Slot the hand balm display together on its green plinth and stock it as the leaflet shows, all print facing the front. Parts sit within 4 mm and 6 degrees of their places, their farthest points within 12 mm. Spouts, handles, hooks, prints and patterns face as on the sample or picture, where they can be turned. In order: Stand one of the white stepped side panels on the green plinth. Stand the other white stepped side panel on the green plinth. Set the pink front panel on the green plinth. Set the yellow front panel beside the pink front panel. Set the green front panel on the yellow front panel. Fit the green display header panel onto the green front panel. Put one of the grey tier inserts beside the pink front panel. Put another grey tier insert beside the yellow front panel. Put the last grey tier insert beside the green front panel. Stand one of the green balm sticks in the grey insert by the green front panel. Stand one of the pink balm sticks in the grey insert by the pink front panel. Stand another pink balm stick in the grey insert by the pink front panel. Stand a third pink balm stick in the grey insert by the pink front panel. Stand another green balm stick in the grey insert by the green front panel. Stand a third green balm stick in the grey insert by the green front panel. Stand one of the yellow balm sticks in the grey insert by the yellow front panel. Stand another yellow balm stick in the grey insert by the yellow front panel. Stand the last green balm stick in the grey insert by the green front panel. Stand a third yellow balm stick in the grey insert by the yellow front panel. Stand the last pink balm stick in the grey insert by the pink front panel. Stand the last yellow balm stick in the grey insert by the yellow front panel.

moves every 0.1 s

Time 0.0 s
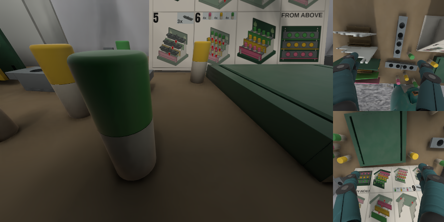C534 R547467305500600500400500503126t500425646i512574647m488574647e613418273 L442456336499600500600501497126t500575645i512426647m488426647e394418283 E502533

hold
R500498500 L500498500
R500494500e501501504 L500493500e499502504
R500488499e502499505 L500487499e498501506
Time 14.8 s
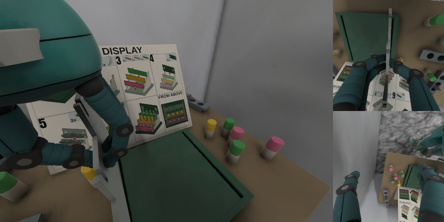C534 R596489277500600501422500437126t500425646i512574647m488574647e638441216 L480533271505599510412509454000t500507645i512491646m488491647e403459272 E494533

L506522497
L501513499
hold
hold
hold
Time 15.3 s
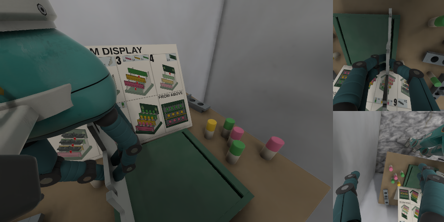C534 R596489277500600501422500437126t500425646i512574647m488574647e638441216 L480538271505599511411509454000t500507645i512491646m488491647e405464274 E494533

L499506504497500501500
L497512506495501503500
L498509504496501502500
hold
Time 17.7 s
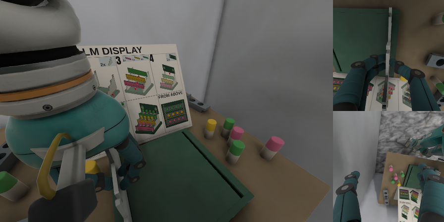C534 R596489277500600501422500437126t500425646i512574647m488574647e638441216 L479548272502600506411504455003t500509645i512489646m488489647e406470275 E494533

L499499500t500504500i500496500m500496500
L500496500t500513500i500487500m500488499
L500492500t500516500i500486500m500486499
L500488499t500512500i500490500m500489500
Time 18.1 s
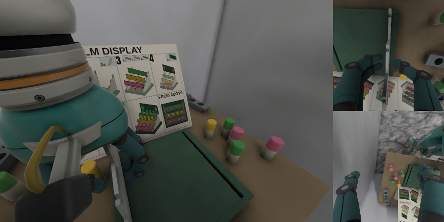C534 R596489277500600501422500437126t500425646i512574647m488574647e638441216 L479547272502600505411504455025t500521645i512478646m488479646e406469275 E494533

L500482500
L500474500t500502500
L499462500500496500500
L498450500500491500500
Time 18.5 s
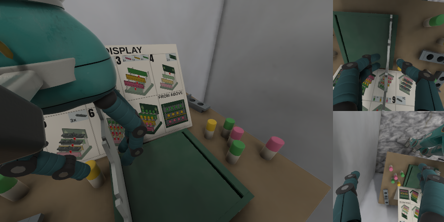C534 R596489277500600501422500437126t500425646i512574647m488574647e638441216 L479532272502600506413504451036t500527645i512474646m488474647e405461274 E494533

L495443501500483500500
L489442501499475500500e490459485
L476453500499469500500e479465477
L463464499499463500500e468475468
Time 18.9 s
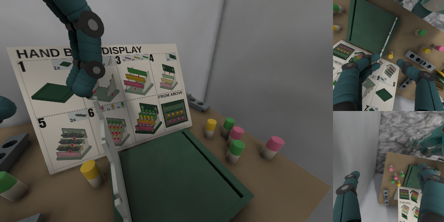C534 R596489277500600501422500437126t500425646i512574647m488574647e638441216 L473511272500600506434505425036t500527645i512474646m488474647e399445266 E494533

L455480498499459500500e464486463
L451491497499456500500e462492458
L452499497499455500500e465497458
L454500497500455500500e469499458
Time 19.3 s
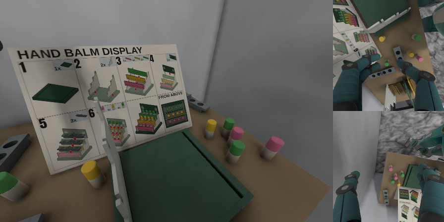C534 R596489277500600501422500437126t500425646i512574647m488574647e638442216 L453505271497600505494505400036t500527645i512474646m488474647e382441248 E494533

L457501498500455500500e475500460
L459501498500455500500
L459501498500455500500
L460502498499455500500
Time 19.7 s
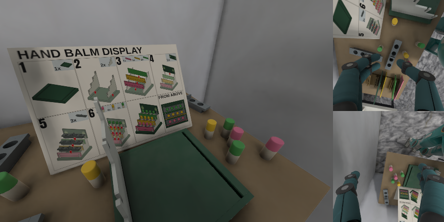C534 R596489277500600501422500437126t500425646i512574647m488574647e638442216 L432506269496600502566505425036t500527645i512474646m488474647e372441230 E494533

L460501498499455500500
L461502498500455500500
L461502498500455500500
L461502498500455500500
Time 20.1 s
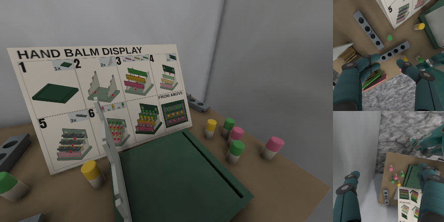C534 R596489277500600501422500437126t500425646i512574647m488574647e638442216 L414506268496600499599504484036t500527645i512474646m488474647e367443215 E494533

L461502498500455501500
L461503499500455501500
L460503499500455500500
L459503498500455500500
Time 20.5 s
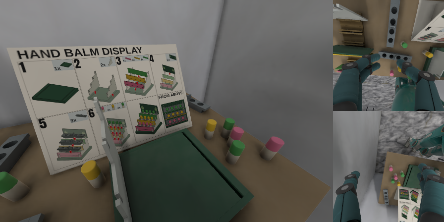C534 R596489277500600501422500437126t500425646i512574647m488574647e638442216 L397508267498600497585504552036t500527645i512474646m488474647e366443203 E494533

L458504497500455500500
L457505497500456501500
L454505498500456501500
L450506498500455501500
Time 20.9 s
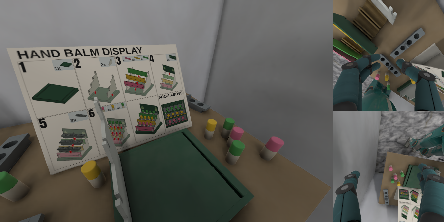C534 R596489277500600501422500437126t500425646i512574647m488574647e638442216 L377510266500600496533504594036t500527645i512474646m488474647e367443196 E494533

L447508497500456501500e500503492
L442510496500457501500e499505496
L440512498501462501500
L440513499500469501500
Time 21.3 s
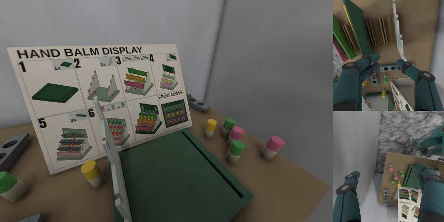C534 R596489277500600501422500437126t500425646i512574647m488574647e638441216 L352514265502600497473504596036t500527645i512474646m488474647e367444194 E494533

L445517503500479501500
L454520508500487501500
L471521508
L487519505
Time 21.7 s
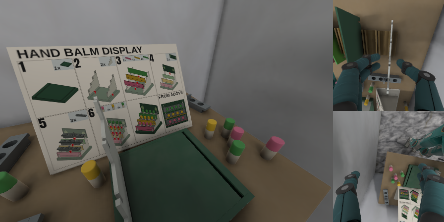C534 R596489277500600501422500437126t500425646i512574647m488574647e638441216 L336522267503600496457504590036t500527645i512474646m488474647e365446204 E494533

L496512502
hold
L500500500
hold
L500502500t500496500i500503500m500504500
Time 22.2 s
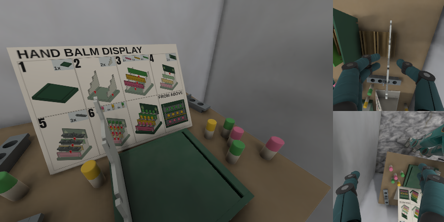C534 R596489277500600501422500437126t500425646i512574647m488574647e638441216 L334525268502600497457504590036t500527645i512474646m488474647e365447205 E494533

L502509501500499500500t500495500i500504500m500505500
L503517501m500505500
L502522500t500495500i500504501m500505500
L501525501501500500500t500495500i500504501m500505500
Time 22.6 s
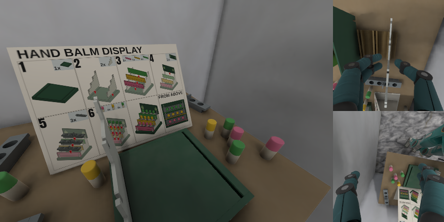C534 R596489277500600501422500437126t500425646i512574647m488574647e638441216 L335530268502600497456504590027t500522645i512477646m488479647e365448207 E494533

L500526501t500495500i500504500m500505500
L500526500t500495500i500506500m500505500
L500526500t500495500i500506500m500505500
L500524500t500495500i500505500m500505500
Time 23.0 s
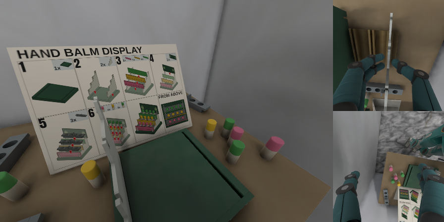C534 R596489277500600501422500437126t500425646i512574647m488574647e638441216 L335543269502600497456503590014t500515645i512484647m488485647e364452210 E494533

L500515500t500495500i500506500m500505500
Lt500495500i500506500m500505500
Lt500495500i500506500m500506500
Lt500500501i500506500m500501500
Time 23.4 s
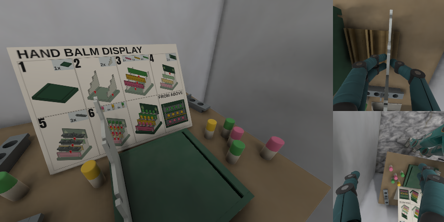C534 R596489277500600501422500437126t500425646i512574647m488574647e638441216 L335547269502600497456503590003t500510646i512490647m488490647e364453211 E494533

L500499500t500495498i500505498m500505498
L500495500t500485492i500511494m500512494
L500490500t500476486i500517491m500518491
L500482500t500475485i500518490m500519490
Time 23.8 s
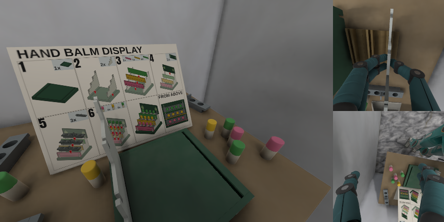C534 R596489277500600501422500437126t500425646i512574647m488574647e638441216 L335545269502600497456503590000t500509645i512492646m488491647e364452210 E494533

L500474500t500476486i500518491
L501460500500502500500
L503448499500504500500
L507439500500509500500
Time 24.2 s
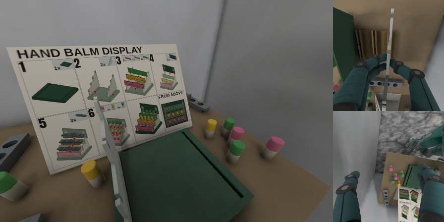C534 R596489277500600501422500437126t500425646i512574647m488574647e638441216 L336528268502600498459503591000t500508645i512492646m488492646e365448205 E494533

L513438500499515500500
L528447500499519499500
L542457500500523499500
L553469501500529500500
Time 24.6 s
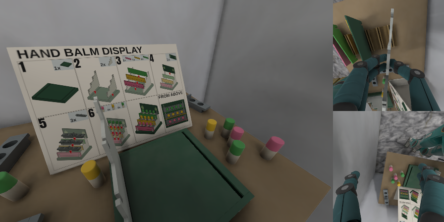C534 R596489277500600501422500437126t500425646i512574647m488574647e638441216 L345506268502600497481503598000t500508645i512492646m488492646e366443198 E494533

L561477502499534500500
L566483502499538499500
L566487502499541499500
L566489503499544499500
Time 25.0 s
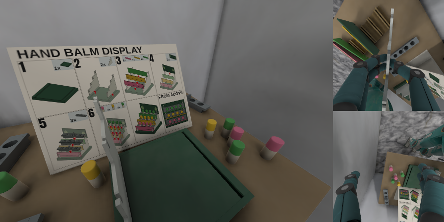C534 R596489277500600501422500437126t500425646i512574647m488574647e638441216 L375495269498600496542504591000t500508645i512492646m488492646e367442197 E494533

L565491504499546499500
L564493505499547499500
L561493505499547499500e504494531
L559494505499547499500
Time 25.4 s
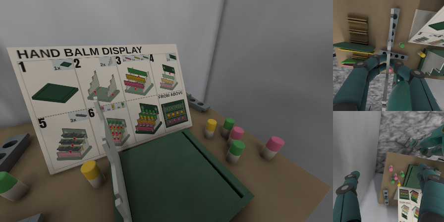C534 R596489277500600501422500437126t500425646i512574647m488574647e638441216 L402492270496600497590505543000t500508645i512492646m488492646e367441208 E494533

L562494505500550499500
L560496505499549499500
L557496505499547500500
L557496505500548500500
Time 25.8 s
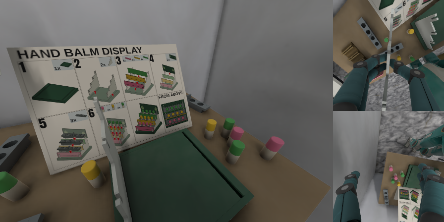C534 R596489277500600501422500437126t500425646i512574647m488574647e638441216 L428489273493600500595506469000t500508645i512492646m488492646e372438227 E494533

L558496506500548499500e525490547
L558497506499547499500
L558497507500547500500
L560498508500548500500
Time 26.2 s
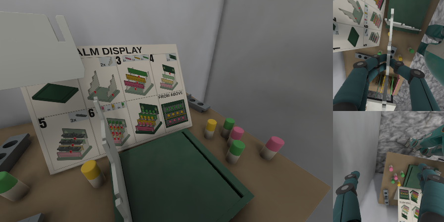C534 R596489277500600501422501437126t500425646i512574647m488574647e638441216 L450488275494600502557505418000t500508645i512492646m488492646e386434250 E494533

L560498509500547500500
L563499510500547500500e551501542
L565500512500547500500e556502537
L565501514500544500500e558506533
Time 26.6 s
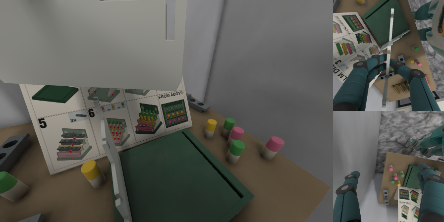C534 R596489277500600501422501437126t500425646i512574647m488574647e638442216 L481488280496600505480505402000t500508645i512492646m488492646e409435269 E494533

L564505518500541499500e558510528
L562513521500537499500e556515523
L558520523501533499500e553518517
L550533521501529499500
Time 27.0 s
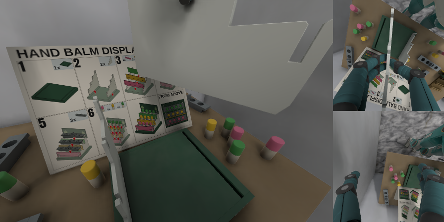C534 R596489277500600501422501437126t500425646i512574647m488574647e638441216 L509492289500600505430503429000t500508645i512492646m488492646e435441279 E494533

L542546517501524499500
L532556513501518499500
L523562510501512499500
L514563506501506500500
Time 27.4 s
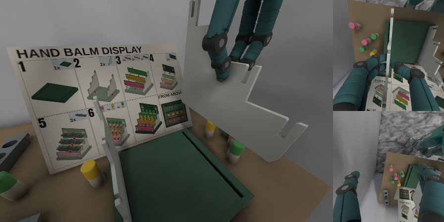C534 R596489277500600501422500437126t500425646i512574647m488574647e638441216 L524515295501600505412504452000t500508645i512492646m488492646e449456283 E494533

L507560503500502500500
L503546502
L500531501501500499500
L500515501
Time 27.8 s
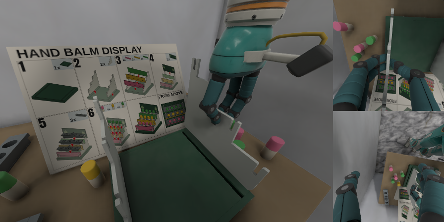C534 R596489277500600501422500437126t500425646i512574647m488574647e638441216 L527536296502600505411504454000t500508645i512492646m488492646e452467283 E494533

hold
hold
hold
hold
L498504500
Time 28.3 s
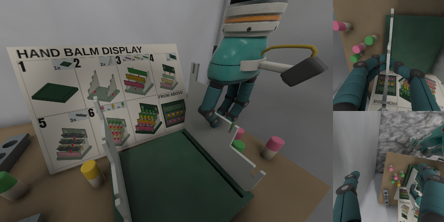C534 R596489277500600501422500437126t500425646i512574647m488574647e638441216 L527538296502600506411504454000t500508645i512492646m488492646e452468283 E494533

L498509500500499500500
L498511500
L498510500500499500500
L498511500
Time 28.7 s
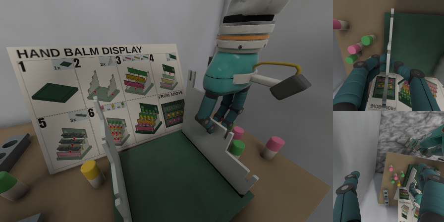C534 R596489277500600501422500437126t500425646i512574647m488574647e638441216 L526542296502600506412504453000t500508645i512492646m488492646e451470283 E494533

L499511500
L500511500
L499515500500500500500
L499519500
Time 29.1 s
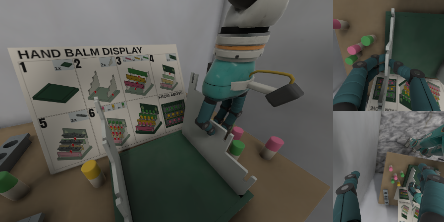C534 R596489277500600501422500437126t500425646i512574647m488574647e638442216 L526544297503600507412506453000t500507643i512491646m488490646e451472284 E494533

L497523499
L496523498
R500500502 L499498501500500500500t500481490i500521491m500522491
hold
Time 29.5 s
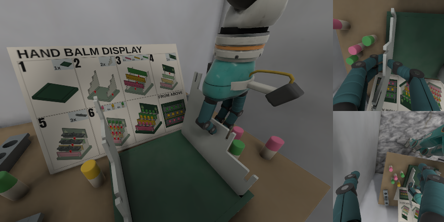C534 R596489277500600500422500437126t500425646i512574647m488574647e638441217 L527544297504600507412507453000t500505642i512489647m488489647e451472283 E494533

L500500501
L500500500500500501500
hold
L499498499501500498500
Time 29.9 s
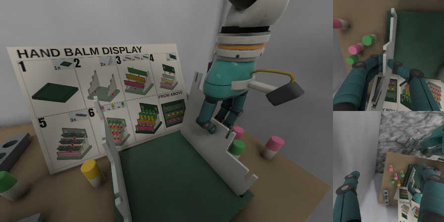C534 R596489277500600501422500437126t500425646i512574647m488574647e638441216 L527544297504600507412507452000t500505643i512489647m488489647e451472284 E494533

L497494497503501494500
L495491497504501492500
L494490496504501491500
L496493497503501493500
